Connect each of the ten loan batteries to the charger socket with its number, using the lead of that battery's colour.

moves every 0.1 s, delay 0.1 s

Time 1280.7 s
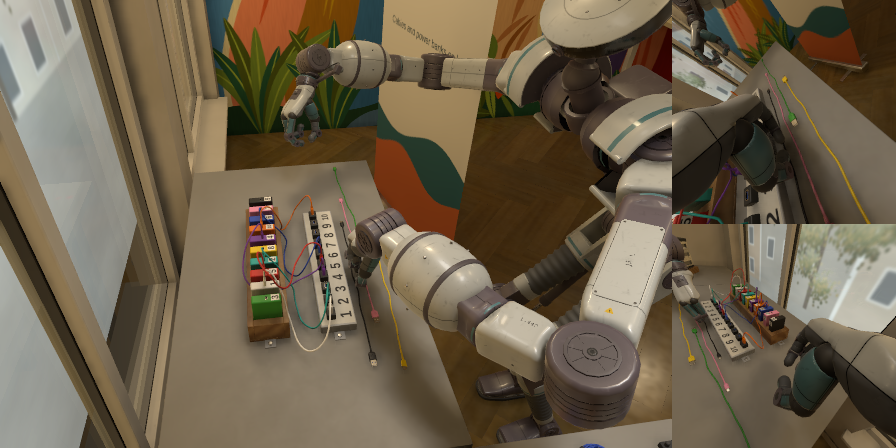C538 R478686582523593470429495430009t524537633i526579635m508555593e582662662 L512716474479598497515500401004t524459633i527424635m508446593e589651358

L500506500
L500506500
L500506500
L501506500
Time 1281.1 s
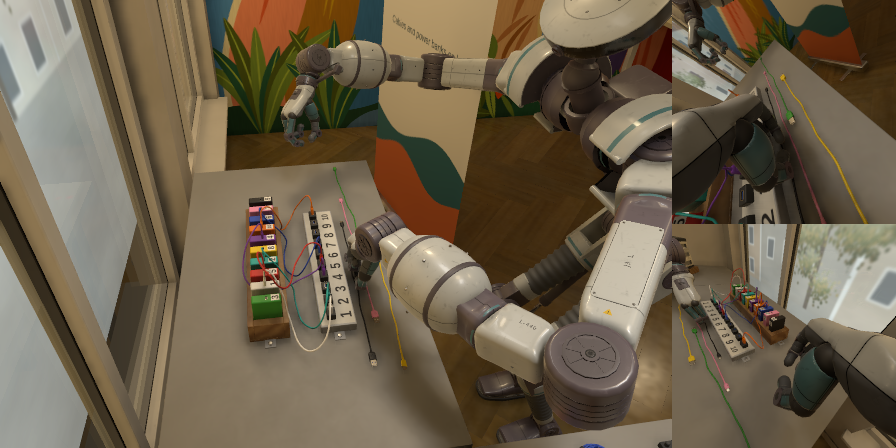C538 R478686582523593470429495430009t524537633i526579635m508555593e582662662 L512718474479598497516500401004t524459633i527425635m508446593e589653358

L501506500
L500506500
L500500500
Li499499502
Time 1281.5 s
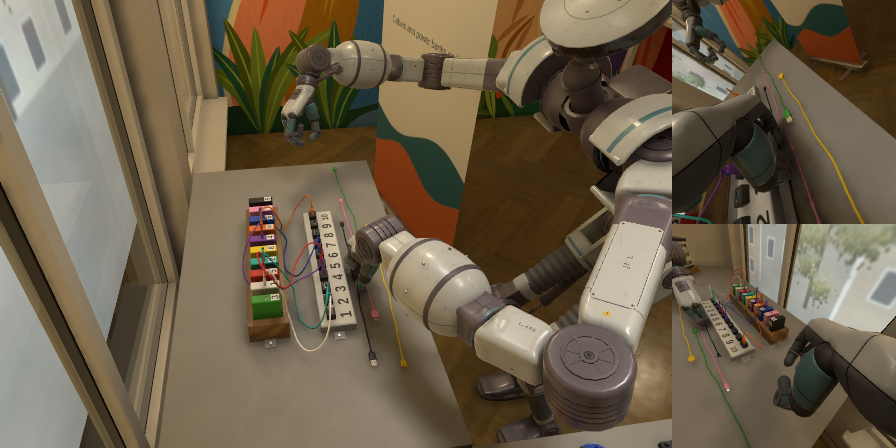C538 R478686582523593470429495430009t524537633i526579635m508555593e582662662 L512720474479598497516500401004t524459633i527425634m508446593e589653358

hold
hold
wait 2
L503501500
L507501500
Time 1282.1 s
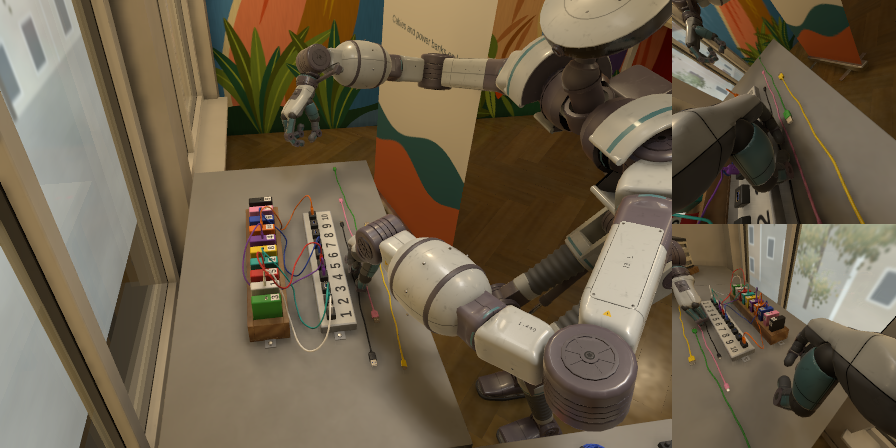C538 R478686582523593470429495430009t524537633i526579635m508555593e582662662 L513720474480598497515500401004t524459633i527425635m508446593e589653358

L509501501
L509501501i499499501
L509501501
L509499501
